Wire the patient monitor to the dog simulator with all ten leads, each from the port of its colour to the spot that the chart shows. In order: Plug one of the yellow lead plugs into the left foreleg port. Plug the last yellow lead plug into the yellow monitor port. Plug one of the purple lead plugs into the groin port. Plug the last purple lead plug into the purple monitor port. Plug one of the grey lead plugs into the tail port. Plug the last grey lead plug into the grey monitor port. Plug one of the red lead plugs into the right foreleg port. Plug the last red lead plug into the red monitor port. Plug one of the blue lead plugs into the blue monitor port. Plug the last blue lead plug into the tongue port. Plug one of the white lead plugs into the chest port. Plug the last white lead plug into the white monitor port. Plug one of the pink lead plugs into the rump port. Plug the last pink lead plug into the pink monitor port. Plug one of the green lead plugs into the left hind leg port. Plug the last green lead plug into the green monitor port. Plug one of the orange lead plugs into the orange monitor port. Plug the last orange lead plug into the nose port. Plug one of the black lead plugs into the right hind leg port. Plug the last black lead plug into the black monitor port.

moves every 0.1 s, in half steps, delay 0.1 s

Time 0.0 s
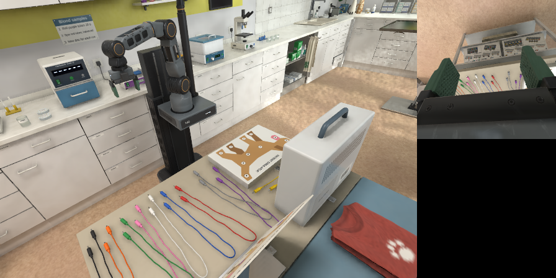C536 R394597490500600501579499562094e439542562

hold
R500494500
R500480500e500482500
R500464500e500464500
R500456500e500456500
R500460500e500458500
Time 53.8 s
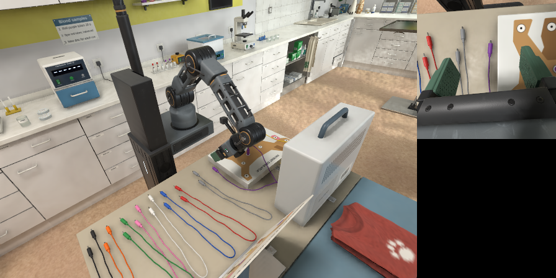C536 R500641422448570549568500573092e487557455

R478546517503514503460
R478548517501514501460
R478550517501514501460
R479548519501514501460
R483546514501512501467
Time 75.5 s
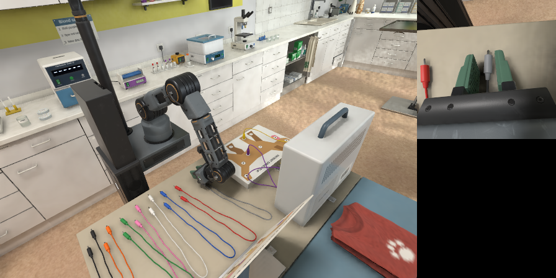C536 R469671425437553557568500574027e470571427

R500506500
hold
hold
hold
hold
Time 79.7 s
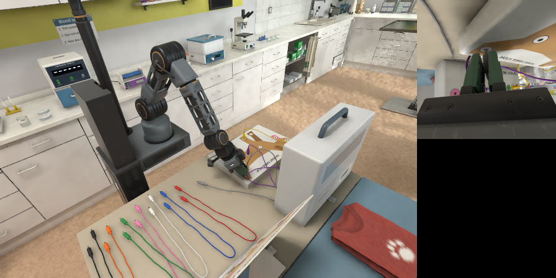C536 R523661410553585498504500600011e460549444

hold
R500506500
hold
hold
R500512500
R500516500
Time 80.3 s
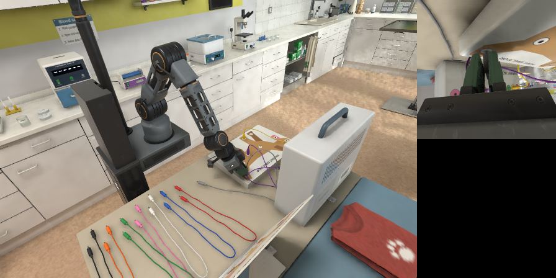C536 R523661410553585498504500600011e460549443

R500520500
R500524500
R500522500
hold
R500506500
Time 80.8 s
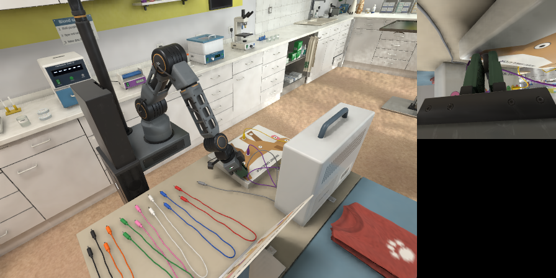C536 R523663410554584498504500600011e461550442

R500498500
hold
hold
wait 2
R500496500
hold
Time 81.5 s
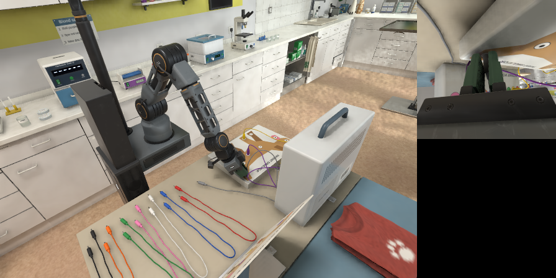C536 R523663410553585498504500600011e461550443

hold
R499498499500500497512
R499500499500500497516
R499502499500500500500
hold
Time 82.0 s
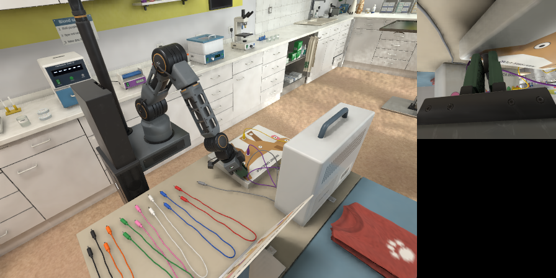C536 R523663410553585498504500600011e461550442

hold
R500500500
hold
R500494500
R496470501
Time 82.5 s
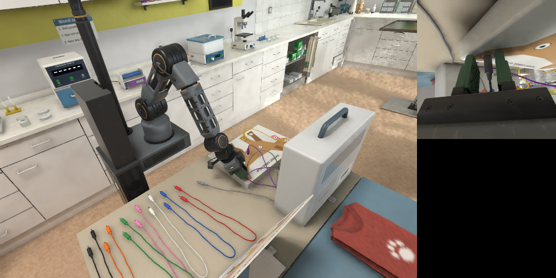C536 R523663410553585498504500600026e461550442

R487442502
R479416502
R476400502
R476394502
R472392503500502503540
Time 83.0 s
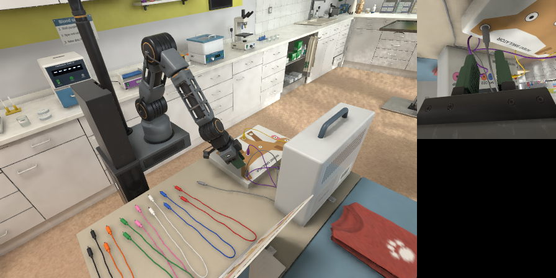C536 R519645410553585498504500600026e450541451

R458390503502512513540
R445390505505522521540
R435402504508530532540
R429418501509534542540
R438454495513532552540
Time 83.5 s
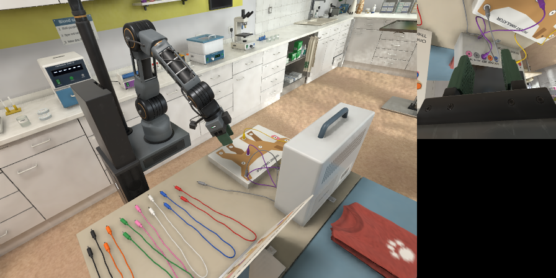C536 R506616411539592493519499598047e432532467

R449490489519530558536
R464522485522524560500
R470540485526520562500
R474550486529518559500
R479556485531518558500
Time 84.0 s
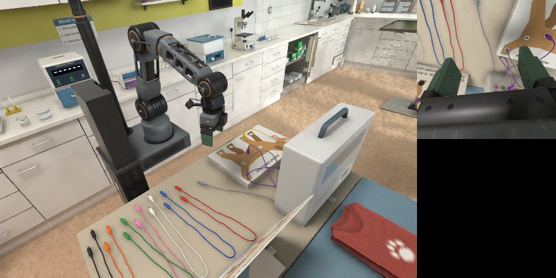C536 R493614408487599506543500590092e441535460

R483558483532516556500
R483560483535514556500
R484564485535514553500
R486570486535514550500
R491572489527512538500
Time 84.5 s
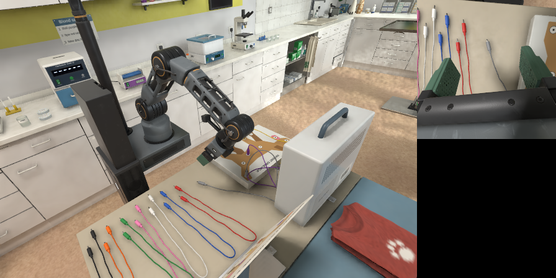C536 R488630404443572539557500582092e463554437

R494566494517508522500
R496540499507502510500
hold
hold
hold
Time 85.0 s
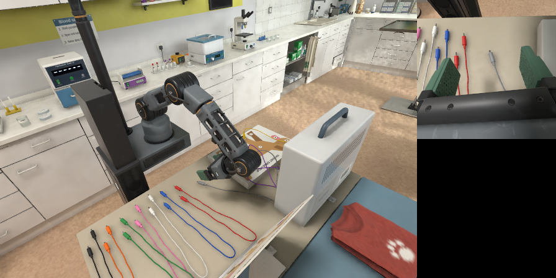C536 R486643402433553552562500579092e470571427

R497508503500498500460
R492520509500496500460
R485534513500492500460
R479544516500488500460
R478548517500488500460
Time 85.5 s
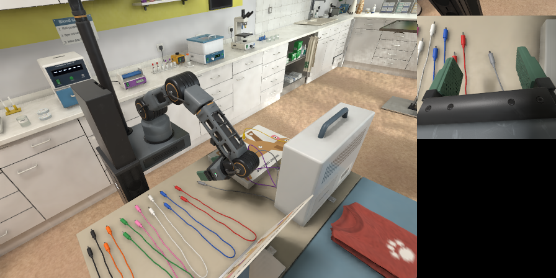C536 R484647404431553550559500581078e471571428

R479548519499488499460
R480550517499488499463
R480550517500490500500
R486544512500492500500
R490538507500494500500
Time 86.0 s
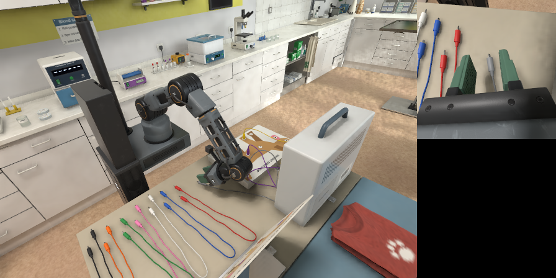C536 R478661409426553542550500587033e473573428

R494536506
R497532503
R500524500
R500516500500498500477
hold
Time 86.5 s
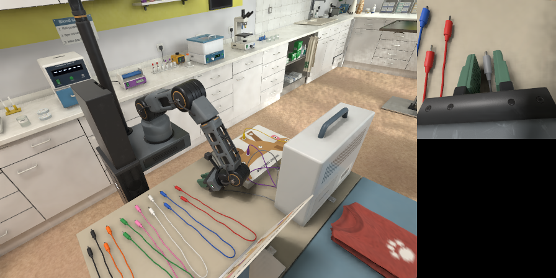C536 R477670410425553540547500588023e475578427

hold
hold
hold
hold
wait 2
R499486499
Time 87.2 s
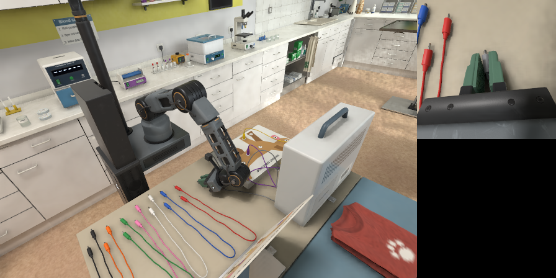C536 R477671410425553540547500589011e475579427

R499466499
R500438500
R500418500500498500500
R510408498500486500500
R521406495500472500500
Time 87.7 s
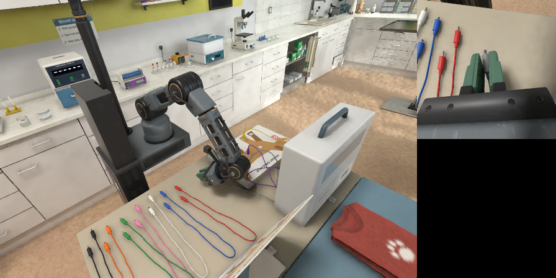C536 R477659410425553539546500589011e472570430

R535422492501454501500
R545436488500440503500
R551448488499434501500
R554452488500432500500
R554460488500432500500
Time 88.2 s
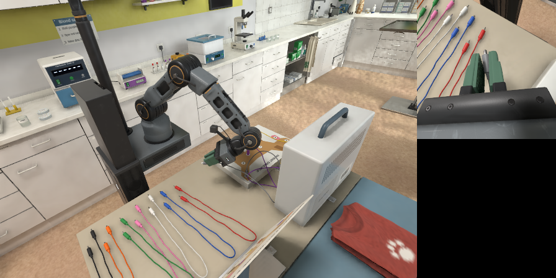C536 R487638407415553502502500600011e473559443

R554468488499434501500
R556476488499434501500
R556482488499434499500
R556488488499434499500
R558494489500434500500
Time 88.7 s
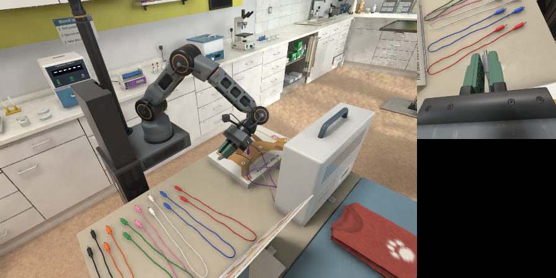C536 R502630403431553451442500581011e474553455

R562498491500434500500
R561498492499434499500
R559500493501434499500
R562500493501432499500
R564500495499434499500
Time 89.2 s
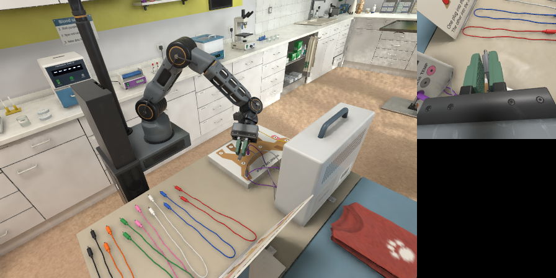C536 R519629401473553419405500531011e470548461

R564500498499434499500
R564498498501432499500
R561500498501432499500
R561506498499434499500
R561520498500438500500
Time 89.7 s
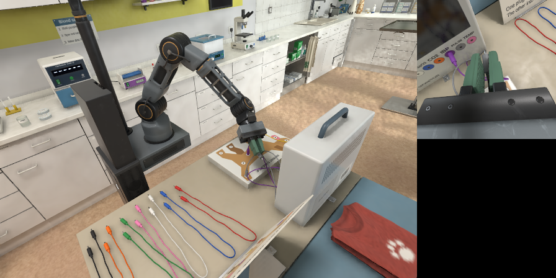C536 R537629400527553420405500468011e465545462

R551556491503454500500
R537586482501472499500
R529580476
R524558470
R518528473501500499500
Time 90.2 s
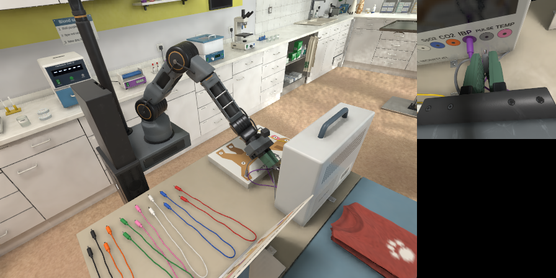C536 R550644397554553435423499436011e472553454

R512510479
R507502490
hold
R500500500
hold
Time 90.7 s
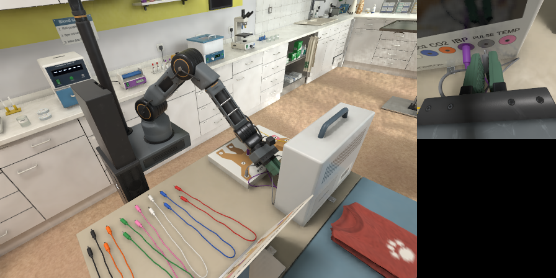C536 R553648393554553435423500436011e475557451

R500500497
R503500494500504500500
R504500490500508500500
R506502491500506500500
R507500493
R508500491
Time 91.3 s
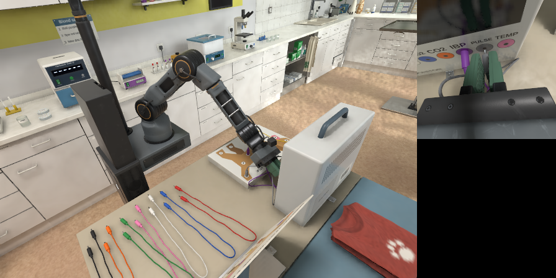C536 R554648391552553433421500439011e476558450

R507500490
R506500491
hold
hold
R507500490
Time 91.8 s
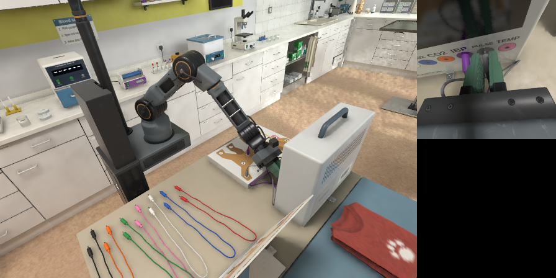C536 R555648390552554433421500439011e477559450

R510500487
R514500483
R517500480
hold
hold
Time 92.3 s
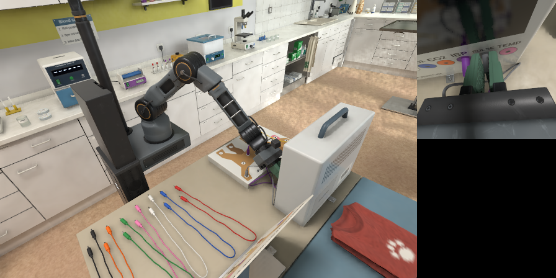C536 R556648389552554434421500439011e477560449

R503498494
R499498501
hold
R497498500
R497498500
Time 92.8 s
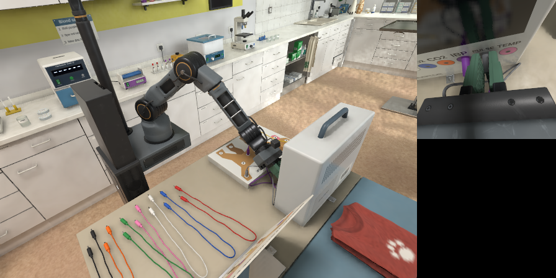C536 R556648389552553433421500439011e477560449

hold
hold
R499498499500502500511
R500498497500502500515
hold
hold
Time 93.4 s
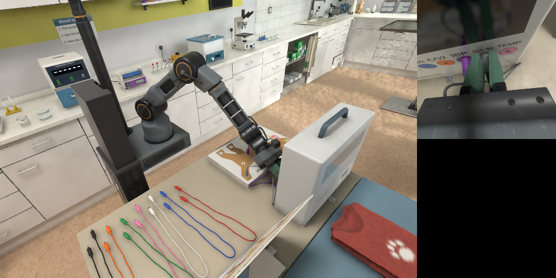C536 R556648389552554433421500439011e477560449

hold
hold
hold
R499498501
R493480510
R485456519
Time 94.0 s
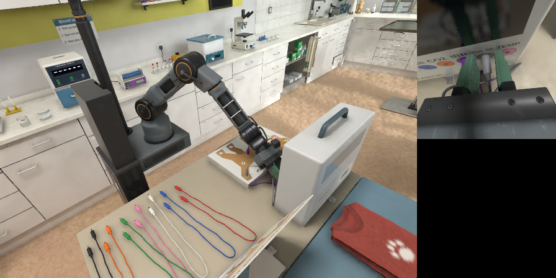C536 R556648389552553433421500439026e477560449

R476428527
R468414530500508500534
R448430522500530500500
R425460511500552500500
R415486504500564500500
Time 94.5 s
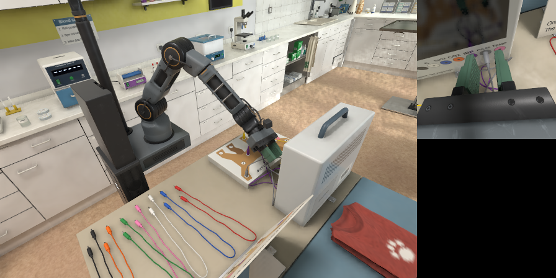C536 R549631395548553430418501443026e467547457

R414500500501566501500
R414504500501568501500
R414504500500568503500
R412506501500568503500
R414506503500570500500
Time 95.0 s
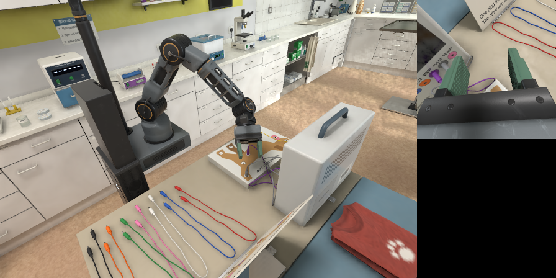C536 R524628395496553415400500505060e466546460

R415508504500570500500
R415510507501568501500
R415514507501568501500
R415518507500570500500
R417520508500570500500
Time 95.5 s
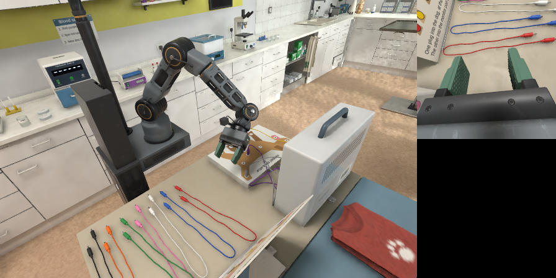C536 R501631397446553435423500564060e468549456

R420522511501568501500
R421522510501568501500
R420524511500568500500
R422524511500566500500
R427524512501566501500
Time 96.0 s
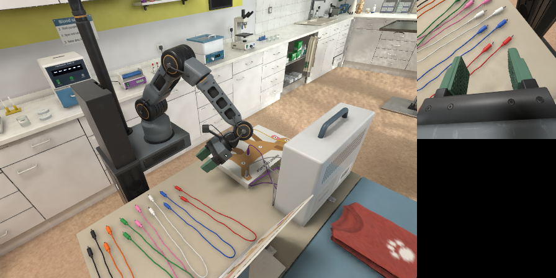C536 R478637400418554480477500597060e468553446

R427524512501568501500
R428526511500568500500
R429530510500566500500
R435538509500562500500
R453548508500546500500
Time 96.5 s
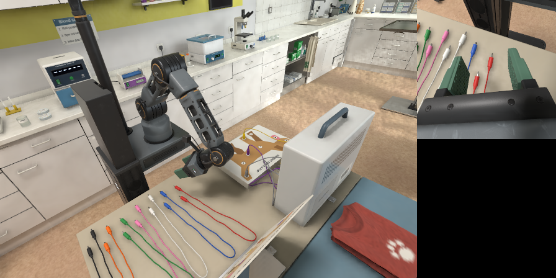C536 R458644403422553533539500592060e459556432

R475550503500526500500
R490532502
hold
hold
R500510500500500500463
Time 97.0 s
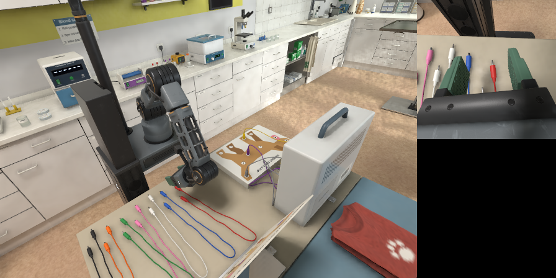C536 R451653404432553551560500580060e456561424

R500522500
R501538501
R503550500
R503548500
R501540501
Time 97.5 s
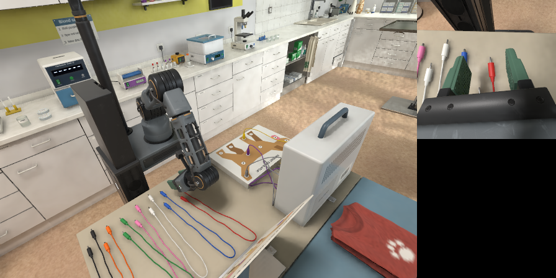C536 R451661404432553551560500580049e458566421

R500534503499502499500
R500532500
R500524500500500500500
R500514500500500500477
R500508500
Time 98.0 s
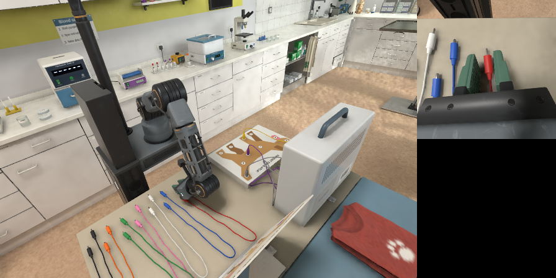C536 R451670404433553552561500579023e460573418

hold
hold
hold
hold
hold
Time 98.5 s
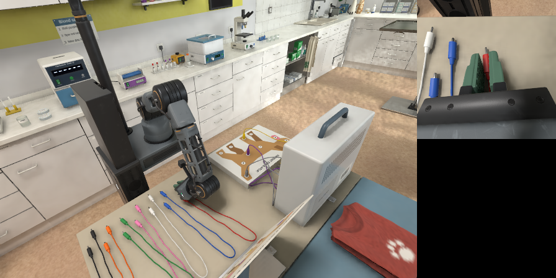C536 R452671405433553552561500579012e460573418

hold
R499474499
R500444500
R500424503
R504418507499500499500
R524414524494502492500
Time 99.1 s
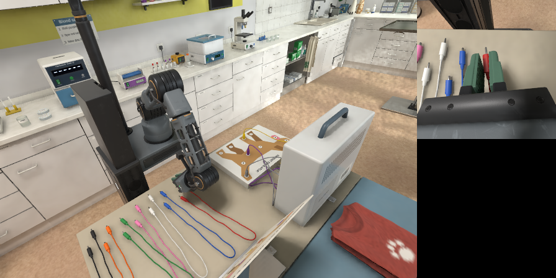C536 R452658405433554551561500579012e458566422

R547416546487506482500
R567428565480508475500
R582440579474510469500
R590450585473510465500
R593454588471510464500
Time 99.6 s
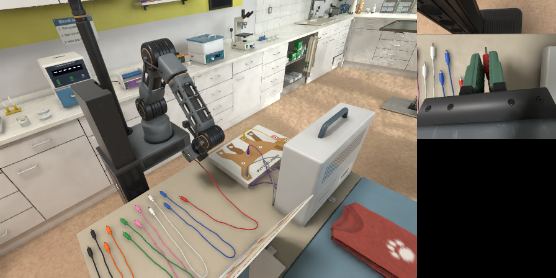C536 R468639420450575542565501576012e452545443

R593464588470512465500
R597474589468512464500
R600486592467512465500
R599492590467512465500
R602496590466512464500
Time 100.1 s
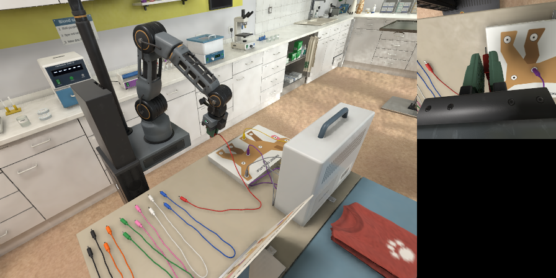C536 R494631445480596518573502569012e443534465

R602496590464512465500
R600494592463512467500
R602492590463512467500
R599494590464510468500
R600496592461510468500
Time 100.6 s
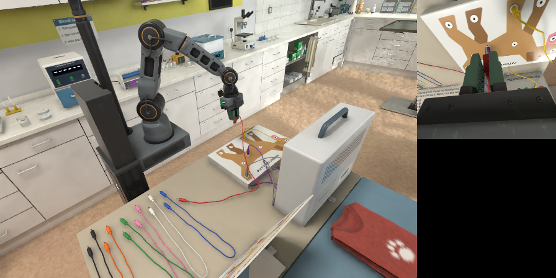C536 R521630469511598483580502560012e444534476

R596508588463510469500
R585528579467510474500
R556564552477506483500
R526594522489502492500
R509598506
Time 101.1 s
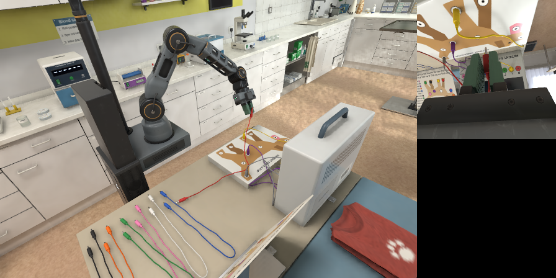C536 R541639487527585455584501554012e462542489

R501588501
R500564500
R500542500
R500518500
R500506500
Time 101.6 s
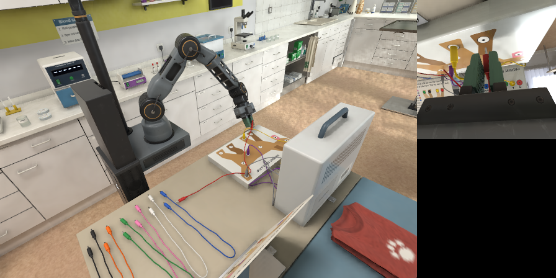C536 R542656487528585455584500554012e473551493

hold
hold
R497506497
R496512496
R497512497
R499510499
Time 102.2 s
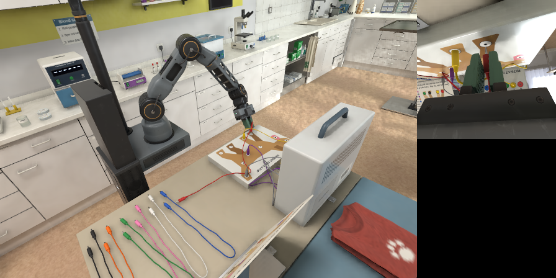C536 R541658487528585455584500554012e474552493

R500512500
R500512500
R500510500
hold
hold
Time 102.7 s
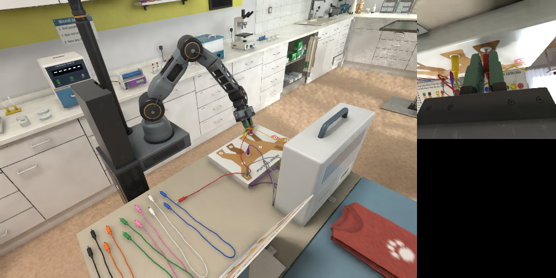C536 R541660487529584455584500554012e475553493

R500512500
R500522500
R500522500
R500522500
hold
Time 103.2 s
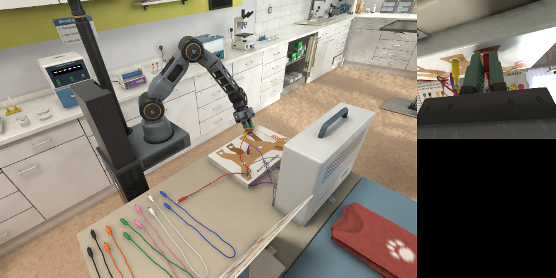C536 R541663487529584454584500554012e476554494

hold
R499506499
R499500499
R499498499
hold
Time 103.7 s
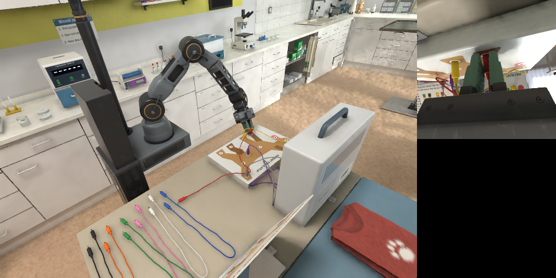C536 R541663487529584455584500554012e476554494

hold
R499500501500500500511
R499500501500500500515
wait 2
R500502500
hold
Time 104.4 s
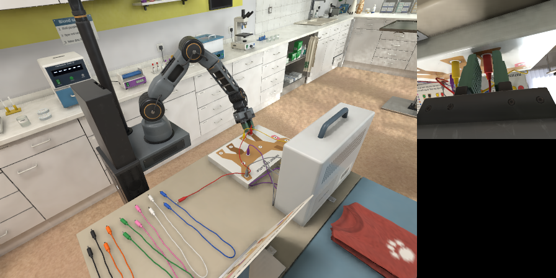C536 R541663487529585455584500554025e476554493

hold
R500496500
R497478503
R493456507
R490428513
